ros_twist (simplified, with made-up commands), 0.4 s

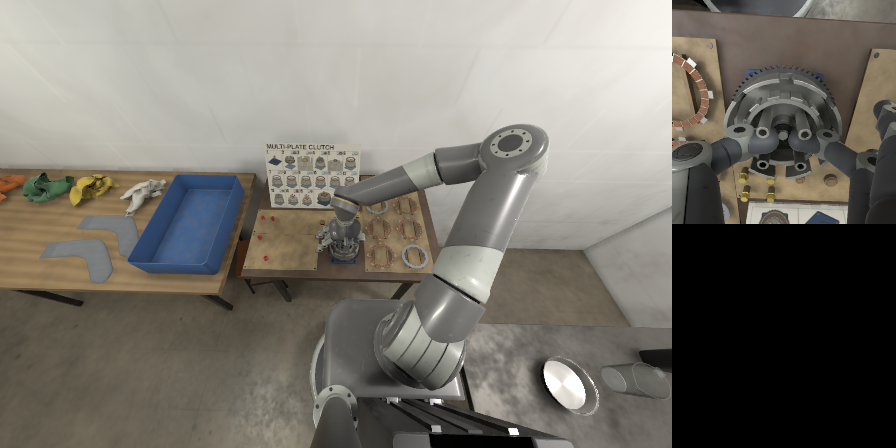R 438 138 71, 0 0 -100, 0 100 0, 9, tips 0 -17 155, 30 103 173, 0 15 157, -30 108 170. Camera 8 157 874, 55 2 -84, 3 -100 0

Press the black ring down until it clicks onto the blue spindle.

twist: {linear: {x: 0.000, y: 0.000, z: 0.040}, angular: {x: 0.00, y: 0.00, z: 0.00}}
gripper: {position: 0.015}
thumb: {thumb_x: 0.000, thumb_y: -0.013, thumb_z: 0.002}
index: {index_x: 0.000, index_y: 0.040, index_z: -0.026}
middle: {middle_x: 0.000, middle_y: 0.017, middle_z: 0.005}
ring: {ring_x: 0.000, ring_y: 0.030, ring_z: -0.022}
